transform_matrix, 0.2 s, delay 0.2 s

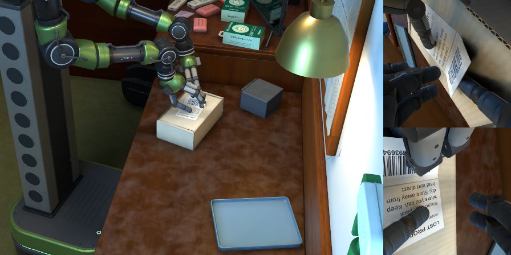R 447 65 808, 68 13 -72, 73 -3 68, 43, tips 0 -29 145, 12 32 147, -12 32 146. L 427 140 805, 48 -67 -57, -8 62 -78, 21, tips 0 22 147, 12 -16 146, -12 -16 146. Base. Camera 916 -1474 1955, -23 76 -61, 94 33 4
right matrix: -0.067 0.728 0.682 0.447 0.991 -0.034 0.133 0.065 0.120 0.685 -0.719 0.808; gripper: 0.043; thumb: 0.000 -0.029 0.145; index: 0.012 0.032 0.147; middle: -0.012 0.032 0.146
left matrix: -0.876 -0.076 0.477 0.427 -0.416 0.618 -0.667 0.140 -0.244 -0.782 -0.573 0.805; gripper: 0.021; thumb: 0.000 0.022 0.147; index: 0.012 -0.016 0.146; middle: -0.012 -0.016 0.146
base: 0.000 0.000 0.000

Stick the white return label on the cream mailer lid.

right matrix: -0.068 0.726 0.684 0.448 0.990 -0.034 0.134 0.065 0.120 0.686 -0.717 0.802; gripper: 0.060; thumb: 0.000 -0.046 0.147
left matrix: -0.877 -0.078 0.475 0.427 -0.416 0.619 -0.666 0.143 -0.242 -0.781 -0.575 0.805; gripper: 0.020; thumb: 0.000 0.021 0.147; middle: -0.012 -0.015 0.146
